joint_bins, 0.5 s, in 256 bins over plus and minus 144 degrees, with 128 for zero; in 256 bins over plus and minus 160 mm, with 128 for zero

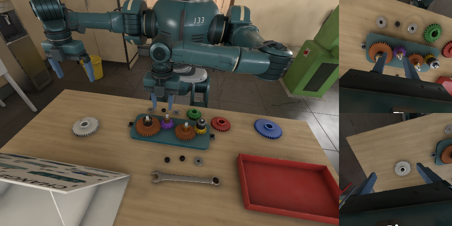R joints 98 76 -77 116 -79 108 -138, 366 -347 182, 0 -1 -100, -1 100 -1, 110. L joints 93 11 -87 100 -86 94 -91, 380 -30 107, -1 1 -100, 0 100 1, 46. Torso joints 353. Base. Camera 822 56 502, -71 -10 -69, -16 99 3

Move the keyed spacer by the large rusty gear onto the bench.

128 128 128 128 128 128 128 255 126 120 126 116 125 126 123 106 128 128 128 128
